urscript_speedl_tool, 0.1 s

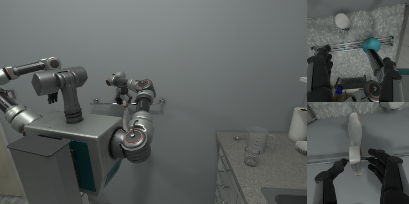R -244 427 1304, 3 93 36, -99 -3 14, 53, tips 0 -37 145, 23 34 146, 0 34 147, -23 34 147. L -587 320 1033, 0 100 0, 94 0 -33, 126, tips 0 76 145, 23 -74 147, 0 -74 147, -23 -74 147. Base. Camera 722, -1 32 95, 100 4 0

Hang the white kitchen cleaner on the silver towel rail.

speedl(in_tool([-0.010, 0.003, -0.086, 0.00, 0.00, 0.00]), a=5) # right
rq_move(148) # right
set_thumb([0.000, 0.000, 0.000]) # right
set_index([0.000, 0.000, 0.000]) # right
set_middle([0.000, 0.000, 0.000]) # right
set_ring([0.000, 0.000, 0.000]) # right
speedl(in_tool([0.000, 0.000, 0.000, 0.00, 0.00, 0.00]), a=5) # left
rq_move(0) # left
set_thumb([0.000, 0.000, 0.000]) # left
set_index([0.000, 0.000, 0.000]) # left
set_middle([0.000, 0.000, 0.000]) # left
set_ring([0.000, 0.000, 0.000]) # left
set_base([0.000, 0.000, 0.00])
